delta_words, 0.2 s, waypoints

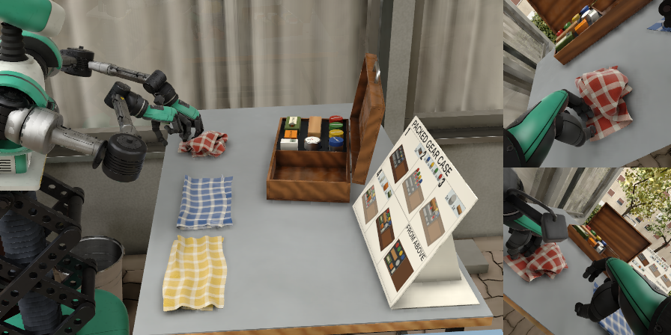R -256 777 1708, 26 96 6, 94 -27 20, 50, tips 15 14 124, 24 79 125, 7 79 125, -10 40 66, -21 39 60. L -236 863 1892, -4 100 0, -100 -4 -6, 14, tips 15 -33 124, 23 -61 126, 6 -61 125, -10 -41 66, -21 -39 60. Base. Camera 1702, -1 46 89, 100 3 0

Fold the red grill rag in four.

R left 1 up 1 away 1 tipright 1 close 1t500500500i500500500m500500500r500500499l500501499 L down 1 tipaway 0 open 1t500501500i500500500m500500499r500500500l500500500 B500500500
